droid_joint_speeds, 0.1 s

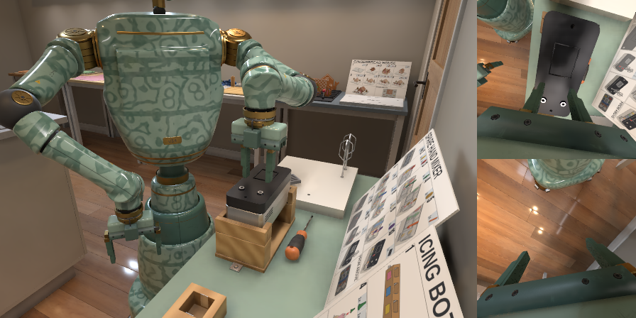R joints 77 24 -125 91 -130 58 -113, 387 -140 717, 0 0 -100, 0 100 0, 110. L joints 72 26 -60 85 115 -133 56, 531 156 986, 0 0 -100, 69 72 0, 45. Torso joints 355. Base. Camera 1118 -67 1283, -88 27 -38, 29 96 0

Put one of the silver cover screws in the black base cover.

[0.00, 0.01, 0.00, 0.00, 0.00, -0.01, -0.01, 0.00, -0.05, 0.64, -0.14, 0.98, 0.32, 0.07, 0.40, 0.81, 0.000, 0.000, 0.000, 0.00]
